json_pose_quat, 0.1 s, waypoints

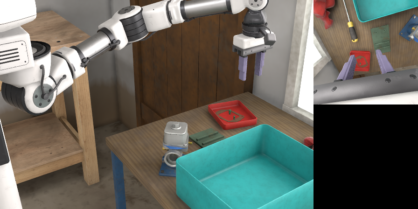R 842 -143 245, 0 1 -100, -100 0 0, 50. Base. Camera 25 -997 758, 44 76 -47, 86 -52 -3
{"arm": {"position": [0.842, -0.143, 0.245], "rotation": [0.003, -0.706, 0.709, 0.001], "gripper": 0.050}, "base": [0.000, 0.000, 0.000]}

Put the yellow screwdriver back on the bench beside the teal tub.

{"done": true}
